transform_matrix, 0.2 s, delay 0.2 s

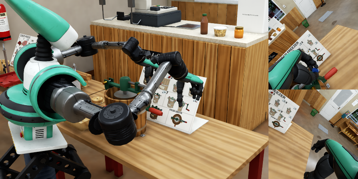R 521 -302 333, 5 2 -100, 98 21 5, 71, tips 14 4 124, 24 89 126, 6 90 126, -10 41 67, -21 39 59. L 528 1 302, -2 -3 -100, -98 -18 2, 9, tips 15 -33 125, 24 -57 126, 6 -57 124, -10 -43 56, -22 -42 51. Base. Camera -166 -1287 846, 39 85 -36, 90 -44 -4
right matrix: -0.214 0.976 0.045 0.521 0.977 0.214 0.016 -0.302 0.006 0.048 -0.999 0.333; gripper: 0.071; thumb: 0.014 0.004 0.124; index: 0.024 0.089 0.126; middle: 0.006 0.090 0.126; ring: -0.010 0.041 0.067; little: -0.021 0.039 0.059
left matrix: 0.178 -0.984 -0.016 0.528 -0.984 -0.177 -0.029 0.001 0.026 0.021 -0.999 0.302; gripper: 0.009; thumb: 0.015 -0.033 0.125; index: 0.024 -0.057 0.126; middle: 0.006 -0.057 0.124; ring: -0.010 -0.043 0.056; little: -0.022 -0.042 0.051
base: 0.000 0.000 0.000

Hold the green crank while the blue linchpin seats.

right gripper: 0.070; thumb: 0.015 0.003 0.125; index: 0.024 0.090 0.126
left matrix: 0.178 -0.984 -0.019 0.528 -0.984 -0.178 -0.030 0.001 0.026 0.024 -0.999 0.300; gripper: 0.017; thumb: 0.015 -0.029 0.125; index: 0.024 -0.063 0.126; middle: 0.006 -0.064 0.125; little: -0.021 -0.041 0.052
